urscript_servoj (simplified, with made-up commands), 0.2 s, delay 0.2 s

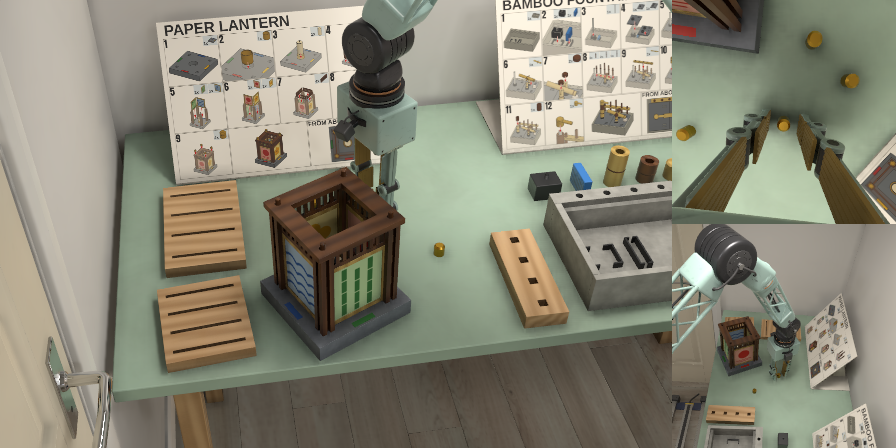R joints 50 48 104 0 28 -75, 531 -591 26, 0 0 -100, 44 -90 0, 43. Torso joints 147. Base. Camera 774 563 1019, -11 -74 -66, -99 16 -1
servoj([0.8672, 0.8354, 1.8122, -0.0051, 0.4929, -1.3140])
rq_move(193)
set_torso([0.147])
set_base([0.000, 0.000, 0.0000])

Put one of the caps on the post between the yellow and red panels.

rq_move(251)
